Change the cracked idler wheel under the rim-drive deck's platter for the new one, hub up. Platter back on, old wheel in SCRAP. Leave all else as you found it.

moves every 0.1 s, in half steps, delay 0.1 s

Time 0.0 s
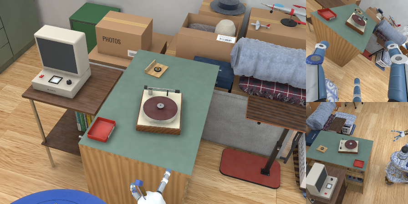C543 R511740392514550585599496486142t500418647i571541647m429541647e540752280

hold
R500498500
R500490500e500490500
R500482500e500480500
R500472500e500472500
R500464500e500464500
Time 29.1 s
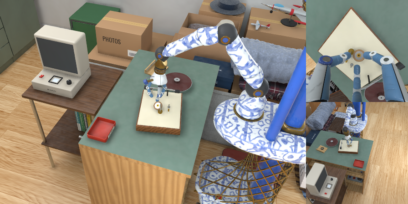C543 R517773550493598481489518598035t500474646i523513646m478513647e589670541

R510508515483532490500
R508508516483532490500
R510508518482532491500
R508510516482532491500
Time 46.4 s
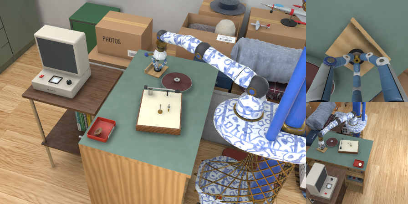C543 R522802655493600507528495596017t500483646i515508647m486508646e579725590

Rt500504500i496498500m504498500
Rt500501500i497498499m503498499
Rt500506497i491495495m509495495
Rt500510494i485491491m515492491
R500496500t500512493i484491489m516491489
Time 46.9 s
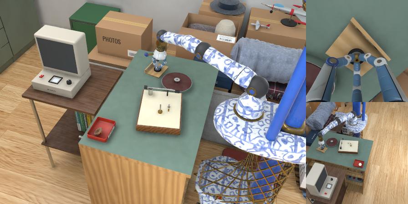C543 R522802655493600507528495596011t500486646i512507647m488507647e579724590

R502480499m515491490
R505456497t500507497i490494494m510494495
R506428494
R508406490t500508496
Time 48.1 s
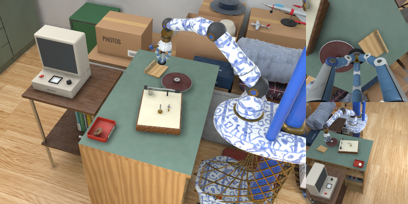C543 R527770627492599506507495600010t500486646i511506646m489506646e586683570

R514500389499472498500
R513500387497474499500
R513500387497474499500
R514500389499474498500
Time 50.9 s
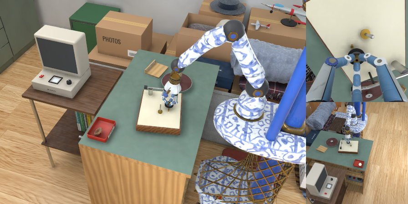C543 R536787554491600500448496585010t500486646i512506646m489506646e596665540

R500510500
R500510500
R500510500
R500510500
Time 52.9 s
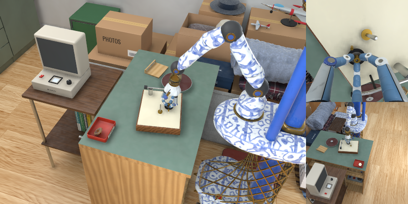C543 R536790554491600500448496585017t500483646i514508647m486508646e594666541

Rt500495501i505503500m495503500
Rt500496501
R500496500t500496501m497502501
R500480500t500496501m497502501
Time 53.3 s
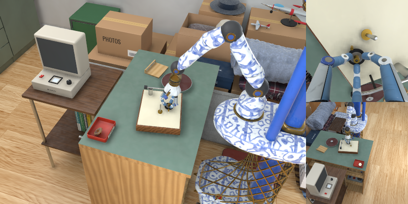C543 R536790554491600499448496585028t500478646i520511646m481511646e594666541

R501460502t500498501m499501501
R506434508t500501500
R508420519501502502500
R515426536503510505500
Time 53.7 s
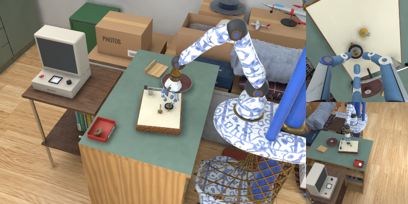C543 R536780555490600500448495585031t500476647i520511647m479512647e600663540

R521444553505518511500
R531468571507524514500
R535484585508528516500
R537496591511530517500
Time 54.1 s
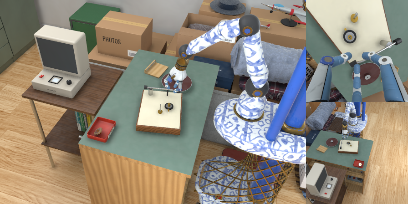C543 R541770567482598506461488591030t500477647i520511647m479512647e611658540

R538502592511530517500
R538506592510530518500
R537514594510530518500
R537524594511530517500
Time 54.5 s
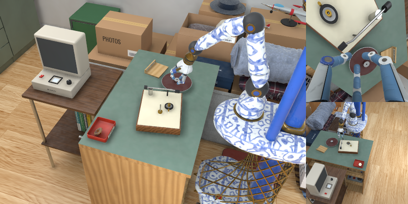C543 R549771586472595517484478596030t500477647i520511647m480512647e617656542

R537532591511528517500
R535536585510526515500
R531536575509524513500
R522530555507518510500
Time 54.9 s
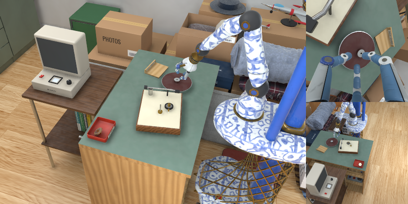C543 R556777605467590529506471596030t500477647i520511647m480512647e615658549

R515520536506512508500
R507510517
hold
hold
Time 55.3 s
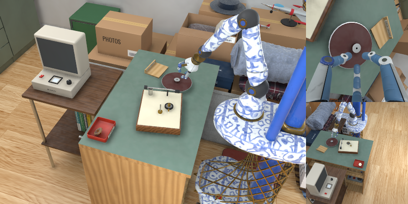C543 R559781612465587534514469594030t500477647i520511647m480512647e615660556

hold
R497502502495500496500t500494500i505503500m495503500
R493506507489500491500t500489500i510506500m491505500
R486512512484500484500t500490500
R481514515481500479500
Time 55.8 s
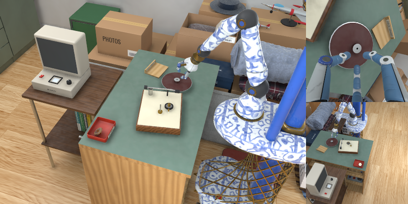C543 R558781612467589531513471595040t500471647i524514647m476514647e613660557

R479516519476500475500
R480518521475500474500
R482520520475500474500
R484520516478500474500
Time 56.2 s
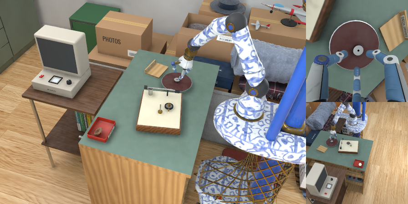C543 R555785615483597516510485598052t500466647i530517647m471517647e602667560

R486520512481500479500
R490522509484500484500
R491530508492500491500
R493540507
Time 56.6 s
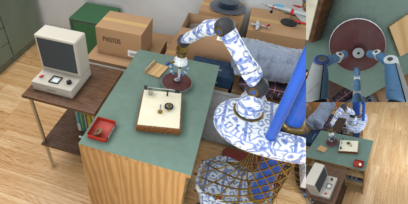C543 R552789618498600502508499600052t500466647i530517647m471517647e593676566

R495540503500500500500
R498534501
R501520502
hold
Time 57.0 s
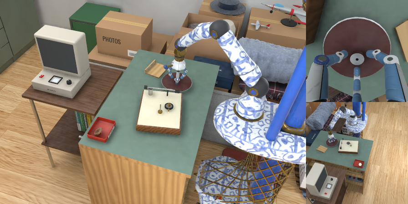C543 R551797619500600500508500600052t500466647i530517647m471517647e589681569

hold
hold
R500502500t500503500i498499500m503498500
R500504500t500505500i496498500m505497500
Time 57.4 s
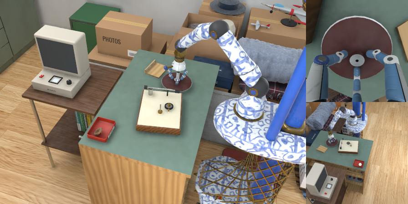C543 R552798619500600500508500600052t500466647i530517647m471517647e589681570

Rt500505500m505497500
Rt500505500i496498500m505497500
Rt500505500i496497500m505497500
Rt500505500i496497500m505497500
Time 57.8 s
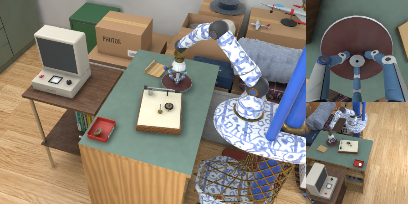C543 R552799619500600500508500600040t500472647i526515647m477513647e589681570

Rt500505500i496498500m505497500
Rt500501500i496498500m501500499
Ri496498500
Rt500503499i499499499m504498498
Rt500515494i484491492m520488491
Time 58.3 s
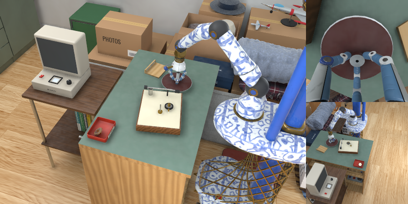C543 R552799619500600500508500600034t500475647i521512647m478513647e589681570

Rt500525488i473485483m531482481
Rt500525487i472484482m531482480
R498496501
R498478501
R500454500t500525487i470483481m532481479
R502424499t500528484i467481476m535480474
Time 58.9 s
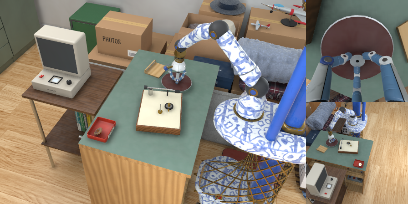C543 R551798619500600500508500600030t500477646i520511646m481511646e589681570

R502398499t500531482i464480472m538478470
R498386494t500532480i462479470m539478468
R495388482t500532481
R485408457
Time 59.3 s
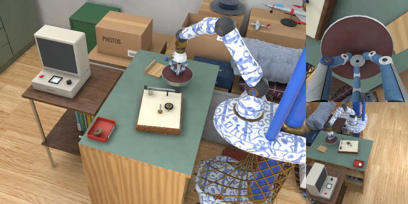C543 R551780618499600501508500600029t500478646i520512646m481511646e595673564

R475430430
R466460407
R462482398
R461496396
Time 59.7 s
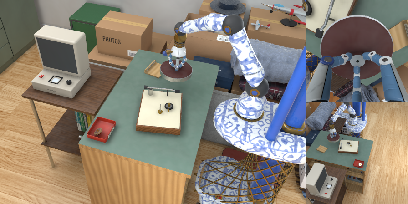C543 R546765606500600501508499600029t500478646i520512646m481511646e600666554

R461498396
R463496395
R463496395
R463496395497500499500
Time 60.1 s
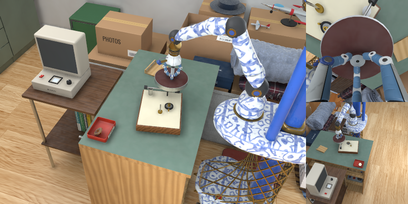C543 R538765584500600501508499600029t500478646i520512646m481511646e600664545

R461496396
R461496396498500501500
R463496395
R464498401
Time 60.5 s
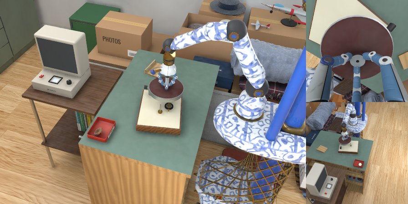C543 R530765562500600500508500600029t500478646i520512646m481511646e598664538

R467502411
R479514440
R490522471
R498518494
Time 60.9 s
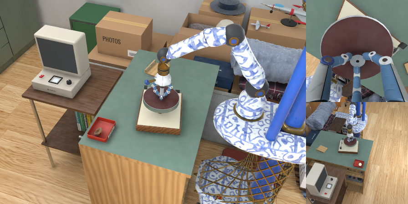C543 R523767545500600500508500600029t500478646i520512646m481511646e595666532

R500504500t500531482i463477470
hold
hold
hold
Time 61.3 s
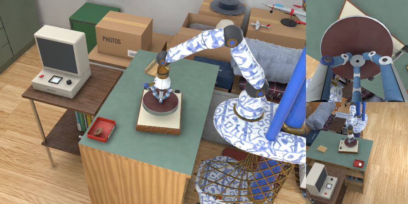C543 R523770544500600500508500600029t500478646i520512646m481511646e593666532

Rm540479469
hold
R504496499
R504498499
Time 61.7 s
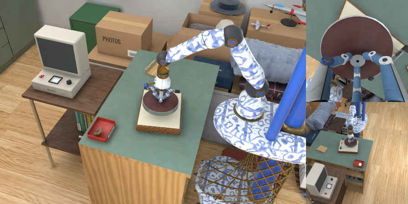C543 R523770544500600500508500600029t500478646i520512646m481511646e593666532

R503502501
R503506501
R502508499
R500508500
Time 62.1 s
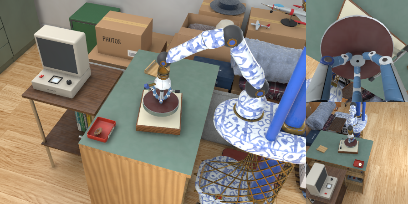C543 R524771544500600500508500600029t500478646i520512646m481511646e593667532

R500508500
R500508500
R502506499i462478469
R500506500
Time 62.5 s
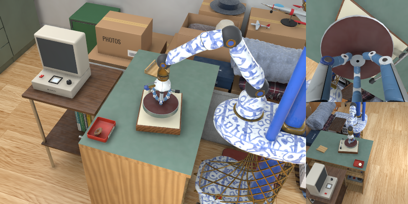C543 R523774544500600500508500600029t500478646i520512646m481511646e592667532

R501506502
R501506502
R500508500
R500508500
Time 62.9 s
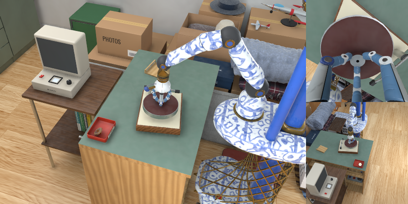C543 R523776544500600500508500600029t500478646i520512646m481511646e591668532

R500508500
R503506501
R501508502
R500508500
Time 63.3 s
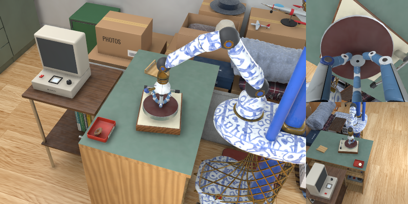C543 R523779544500600500508500600029t500478646i520512646m481511646e590669532

R500508500
R501506502
R501508502
R501508502
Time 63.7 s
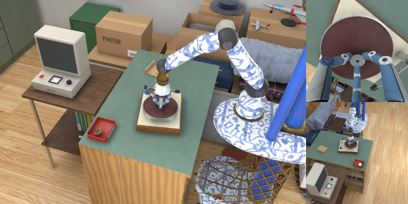C543 R523781543500600500508500600029t500478646i520512646m481511646e589670532

R500508500
R501506502
R501508502
R501508502
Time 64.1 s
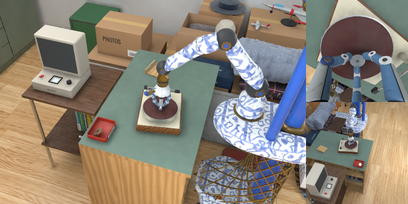C543 R523784543500600500508500600029t500478646i520511646m481511646e588671532

R500508500
R501506502
R500496500
hold
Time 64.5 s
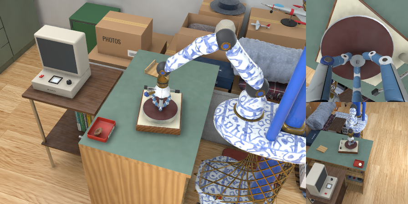C543 R523785543500600500508500600029t500478646i521511646m481511646e587671532

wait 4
R501500502t500525487i467482477m533483477
Rt500510496i486492494m514493494
Rt500499500i500500501m500500501
Rt500499500i501500500m499500500
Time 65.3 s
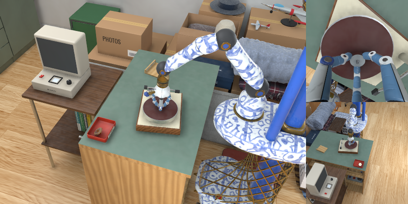C543 R523784543500600500508500600030t500477646i521512646m481511647e587671532

Rt500499500i501501500m499501500
Rt500499499i501501499m499501499
Rt500496499i503503499m495503499
Rt500489500i509506500m490506500
Rt500484500i513508500m486508500
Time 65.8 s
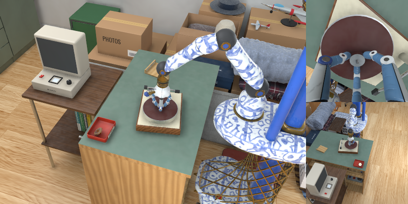C543 R524785544500600500508500600037t500473646i524513646m478512646e587671532

Rt500482500i515509500m484509500
Rt500488500m488507500
hold
hold
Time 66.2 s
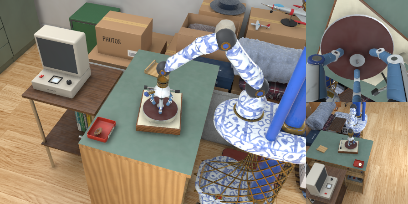C543 R524785544500600500508500600074t500454646i539522646m462522647e587671532

Ri501501501
R500498500
R500482500
R502460499
R509438499501500504500
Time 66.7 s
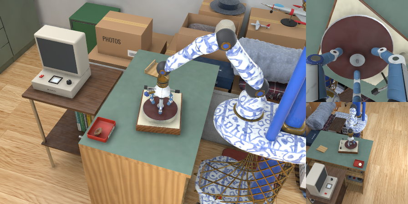C543 R523783544500600500508500600079t500452646i541524647m459524647e588671532

R521426498501500512500
R537426497501500523500
R548432496502500532500
R553436496503500537500
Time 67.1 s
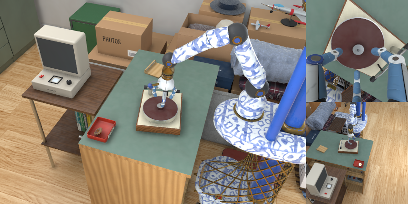C543 R527769543491600501508500600079t500452646i541524647m459524647e601662531

R553438496503500537500
R553442496504500534500
R548446496502500532500
R537458497502500525500
